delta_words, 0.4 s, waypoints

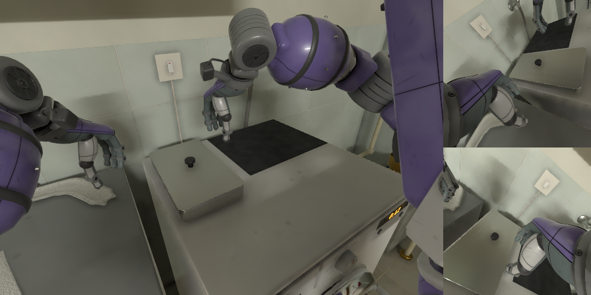R -19 213 463, -1 100 1, -48 -1 88, 56, tips 15 11 124, 21 82 125, 4 83 125, -13 82 121. L -248 248 360, 0 100 0, -17 0 -99, 52, tips 15 -13 125, 21 -80 126, 4 -81 126, -13 -81 121. Base. Camera 376, -3 49 87, 100 5 0

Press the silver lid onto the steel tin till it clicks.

done
